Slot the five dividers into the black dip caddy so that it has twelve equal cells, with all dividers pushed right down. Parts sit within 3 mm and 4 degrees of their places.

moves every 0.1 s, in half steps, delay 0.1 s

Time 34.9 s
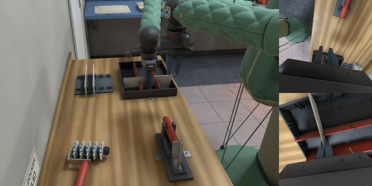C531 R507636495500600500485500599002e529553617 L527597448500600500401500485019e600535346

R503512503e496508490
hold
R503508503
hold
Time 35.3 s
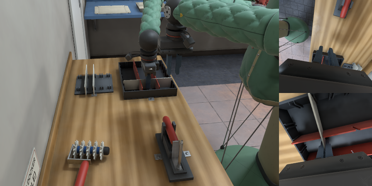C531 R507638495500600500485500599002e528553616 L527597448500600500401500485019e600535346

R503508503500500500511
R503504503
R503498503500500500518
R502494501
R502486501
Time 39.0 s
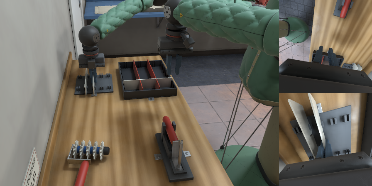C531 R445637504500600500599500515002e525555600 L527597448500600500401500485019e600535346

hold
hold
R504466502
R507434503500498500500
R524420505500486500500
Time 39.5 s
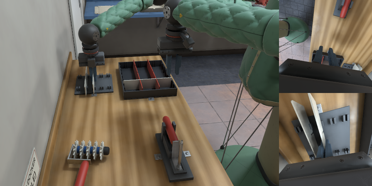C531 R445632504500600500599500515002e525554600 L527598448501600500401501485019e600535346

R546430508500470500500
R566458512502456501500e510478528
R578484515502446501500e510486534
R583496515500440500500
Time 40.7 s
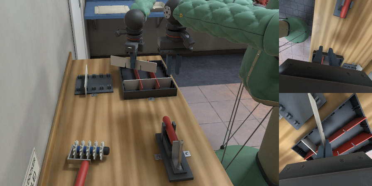C531 R492621512496600501523500597002e535542628 L527597448500600500401500485019e600535346

R556502510500444500500
R543506507500458500500
R528508505500476500500
R516504502500490500500
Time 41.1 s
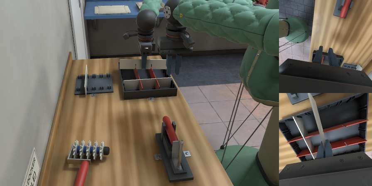C531 R503622513496600499488500599002e537545634 L527597449501600500401500485019e600535346

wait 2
R501498503500500500500
hold
R501500503
R501510503e495504491
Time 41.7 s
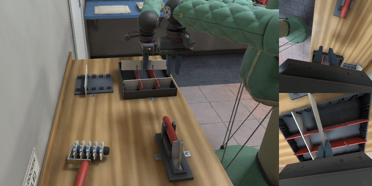C531 R504623513496600499485500599002e537546635 L527597448500600500401500485019e600535346

R502520501e493510491
R504520502
R504516502
R504508502
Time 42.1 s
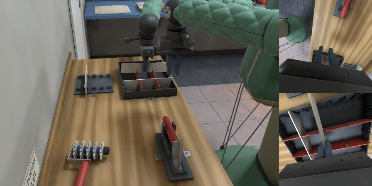C531 R504627513496600499485500599002e536546634 L527598448501600500401500485019e600536346

R506510502
R506512502501500498500
R504514502500500494500
R501522503500500494500
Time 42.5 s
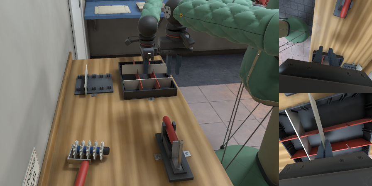C531 R504629513497600500485500599002e536547634 L527597448500600500401500485019e600536346

R499528502
R501534503
R501538503
R501532503
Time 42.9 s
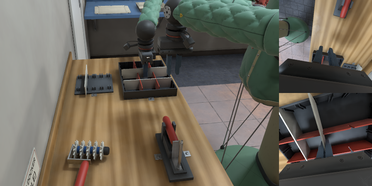C531 R504634513500600500485500599002e534551633 L527597448500600500401500485019e600535346

R501524503
R501514503
hold
R501510503
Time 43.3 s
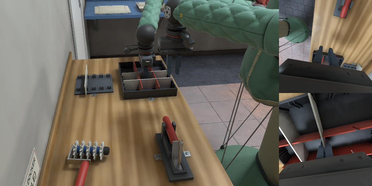C531 R504638513500600500485500599002e534553633 L527597448500600500401500485019e600535346

hold
R501510503500500500511
R501504503
R501500503500500500518
hold
R504486502
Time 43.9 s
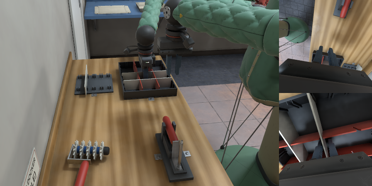C531 R504639513500600500485500599020e534554633 L527598448501600500401501485019e600536346

R504458502499506502500e502480494
R499430502499516502500e506468496
R477418497500534500500e505464489
R450424495500552500500e499468476
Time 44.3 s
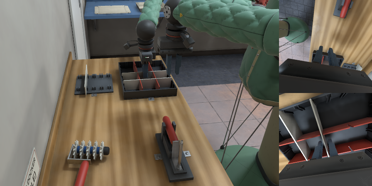C531 R504631513499600500490500600020e535549633 L527597448500600500401500485019e600535346

R420452489500560500500e490482461
R402482485500560500500e480502449
R392496483500560500500e477510441
R387498486500560500500e476512434
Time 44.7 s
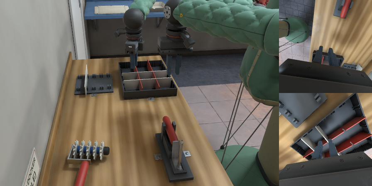C531 R488620511500600500532500595020e534543627 L527598448501600500401500485019e600535346

R391498485499560502500
R391496485499562502500
R389498485499562502500
R391500485499560502500
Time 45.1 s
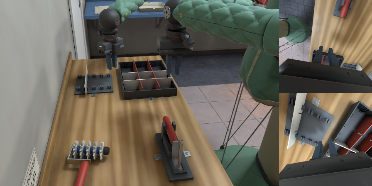C531 R463620507501600500571500571020e530545614 L527597448500600500401500485019e600535346

R400504487501560503500
R411508489501558503500
R438512492499550502500e485528427
R465514496499538502500
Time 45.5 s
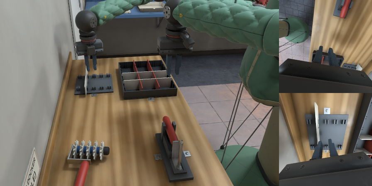C531 R441621504501600500594499533020e526550598 L527598448501600500401500485019e600535346

R485508500501520503500
hold
hold
hold
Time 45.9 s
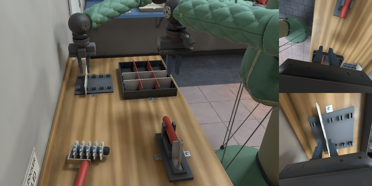C531 R436623503500600500599500515020e525551593 L527597449500600500401500485019e600535346

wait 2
R504498502
R504498500
R504498502
hold
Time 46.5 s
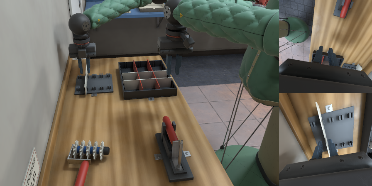C531 R436624503500600500599500516020e525551593 L527597448501600500401500485019e600535346

hold
hold
R504522502498502499500
R504548502
R503558503
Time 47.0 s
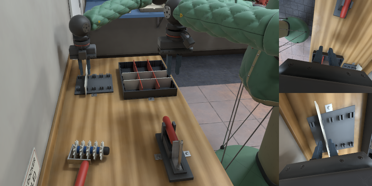C531 R437627503500600500599500515020e525552593 L527597448500600500401500485019e600535346

R501546503499500502480
R503528503
R504506502
R504496502
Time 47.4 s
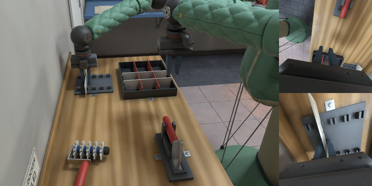C531 R436637503500600499599500515004e524557594 L527598448501600500401501485019e600535346

hold
hold
hold
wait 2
R504464502
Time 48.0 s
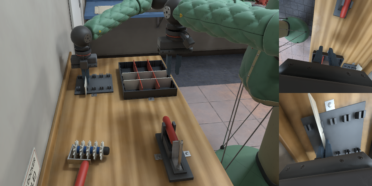C531 R436637503500600499599500515002e524558594 L527598448501600500401500485019e600535346

R507432503500498500500
R525422513500486500500
R548434524502470501500
R571458533502456501500e515474554
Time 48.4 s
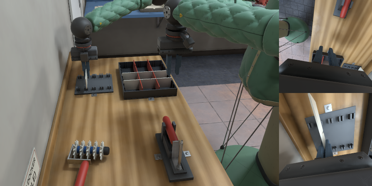C531 R439626504500600500598500519002e525552597 L527598448501600500401500485019e600535346

R587484540501446498500e514484564
R591498542501442498500
R593500543502440501500
R593498541502438501500
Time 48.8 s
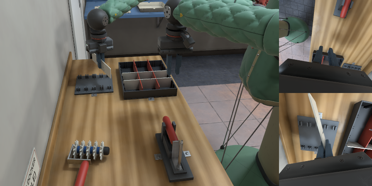C531 R456621511499600500584501554002e530545614 L527597449500600500401500485019e600535346

R595498542502438501500
R593498541502440501500e520502560
R593500543500440500500e522506561
R595500543501438498500e523508559
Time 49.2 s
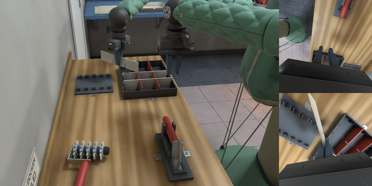C531 R475621520497600501551501586002e536543630 L527597448501600500401500485019e600535346

R589500541502440501500
R581500535502438501500
R566502529500442500500
R545508521500458500500
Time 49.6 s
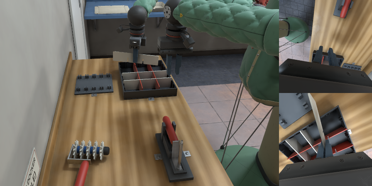C531 R494621528496600500507500600002e542544645 L527597449500600500401500485019e600535346

R531510513500476500500
R517506507500490500500
hold
hold
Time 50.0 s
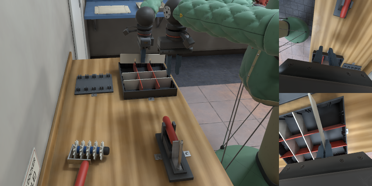C531 R501623531495600499486501599002e544546650 L527598448501600500401501485019e600536346

R501510503501500498500e491508490
R501522503501498498500e489512489
R501522503
R501516503
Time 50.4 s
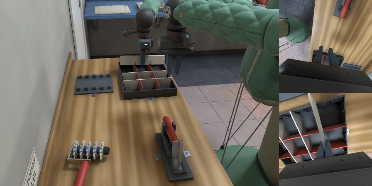C531 R501626531496600499485500599002e544546649 L527597448500600500401500485019e600535346

R506510502
R506506502500500500500
R506506502502500496500
R504510502501500492500
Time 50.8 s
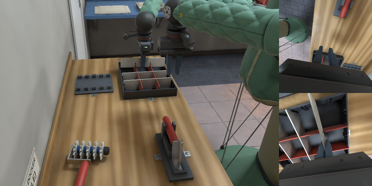C531 R502628532497600499485500599002e543548649 L527597449500600500401500485019e600535346

R502520501
R502528501
R502534501
R502536501
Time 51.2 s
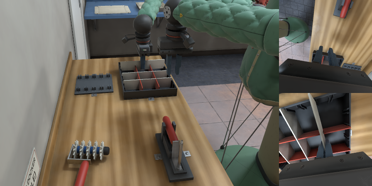C531 R501632532501600500485500599002e542551648 L527597448500600500401500485019e600535346

R501530503
R504522502
R504512502
hold
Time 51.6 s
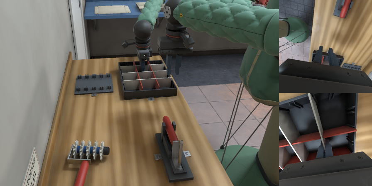C531 R501638532500600500485500599003e541554648 L527597448500600500401500485019e600535346

hold
R502504501500500500511
R502500501500500500518
hold
Re496502494
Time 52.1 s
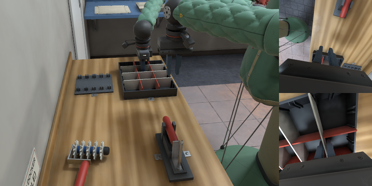C531 R501638531500600500485500599020e541554648 L527598448501600500401501485019e600535346

hold
R504488502
R503458503
R503422503e509468499
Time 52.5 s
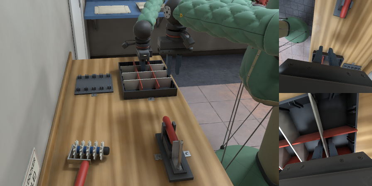C531 R501637531500600500485500599020e541553648 L527597448500600500401500485019e600535346

R509392504e514452502
R523378503e518448503
R539378505e524448510
R553390509e527454513
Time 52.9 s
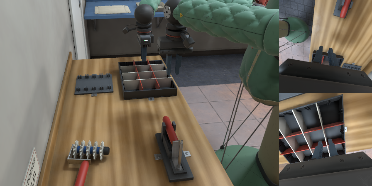C531 R503617532500600500485500599020e545543650 L527597448500600500401500485019e600535346

R549416512e522466514
R537444509e512480507
R520472504e503492499
hold
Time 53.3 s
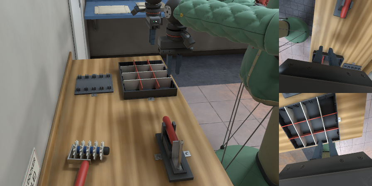C531 R513598533500600500485500599020e551533654 L527597449500600500401500485019e600535346

hold
hold
hold
hold
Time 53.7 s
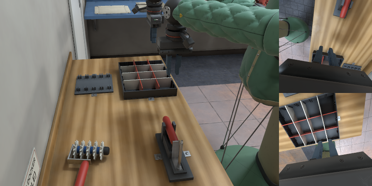C531 R513598533500600500485500599020e552533653 L527598448501600500401501485019e600535346

hold
hold
hold
hold
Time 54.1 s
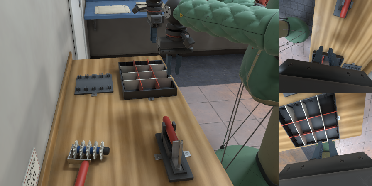C531 R514598533500600500485500599020e552533654 L527597449500600500401500485019e600535346

hold
hold
hold
hold
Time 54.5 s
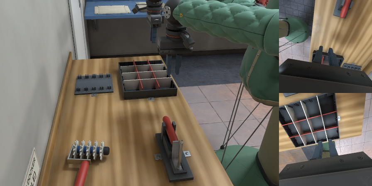C531 R514598533500600500485500599020e552533654 L527597448501600500401500485019e600535346

done
